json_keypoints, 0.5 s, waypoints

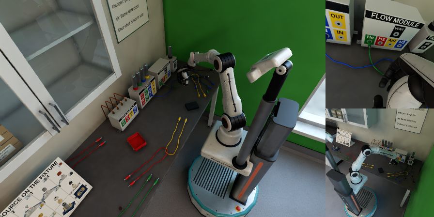R 575 -328 929, -16 30 -94, 86 -42 -29, 9, tips 24 45 154, 25 89 157, 9 62 105, -14 57 94, -30 56 85. Base. Camera -9 833 2049, 39 -55 -73, -86 -51 -7
{"arm": {"points": [595.3, -364.3, 1042.2, 563.1, -322.0, 933.6, 587.9, -334.2, 925.3], "thumb": [24.2, 44.9, 154.5], "index": [24.7, 88.5, 156.9], "middle": [9.2, 61.7, 105.4], "ring": [-13.8, 57.4, 93.8], "little": [-29.9, 55.5, 84.6]}, "base": [0.0, 0.0, 0.000]}

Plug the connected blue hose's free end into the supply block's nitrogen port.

{"arm": {"points": [563.0, -432.8, 1038.1, 520.4, -393.1, 932.2, 548.0, -390.6, 925.9], "thumb": [24.0, 45.0, 154.9], "index": [24.6, 88.0, 156.7], "middle": [9.1, 62.0, 105.7], "ring": [-13.9, 57.5, 94.0], "little": [-29.7, 56.0, 84.3]}, "base": [0.2, 0.0, 0.000]}
